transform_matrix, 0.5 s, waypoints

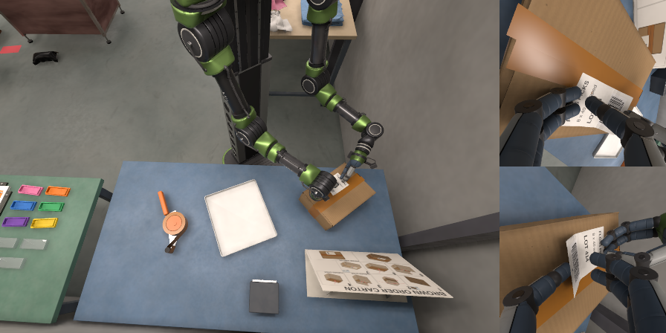R 554 46 929, -3 72 -69, -3 69 72, 21, tips 0 -21 146, 12 17 147, -12 17 147. L 555 139 914, 26 -51 -82, 37 -73 57, 4, tips 0 12 145, 12 -10 146, -12 -10 146. Base. Camera 676 -424 1910, -37 20 -91, 52 85 -3
right matrix: -0.999 -0.027 -0.027 0.554 -0.038 0.692 0.721 0.046 -0.001 0.721 -0.693 0.929; gripper: 0.021; thumb: 0.000 -0.021 0.146; index: 0.012 0.017 0.147; middle: -0.012 0.017 0.147
left matrix: 0.891 0.372 0.260 0.555 0.454 -0.733 -0.506 0.139 0.003 0.569 -0.822 0.914; gripper: 0.004; thumb: 0.000 0.012 0.145; index: 0.012 -0.010 0.146; middle: -0.012 -0.010 0.146
base: 0.000 0.000 0.000

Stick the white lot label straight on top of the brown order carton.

right matrix: -0.999 -0.031 -0.022 0.606 -0.038 0.815 0.579 0.003 0.000 0.579 -0.815 0.935; gripper: 0.017; thumb: 0.000 -0.018 0.146; middle: -0.012 0.016 0.147
left matrix: 0.891 0.378 0.251 0.554 0.454 -0.740 -0.496 0.139 -0.001 0.556 -0.831 0.909; gripper: 0.017; thumb: 0.000 0.012 0.146; index: 0.012 -0.022 0.150; middle: -0.012 -0.023 0.150
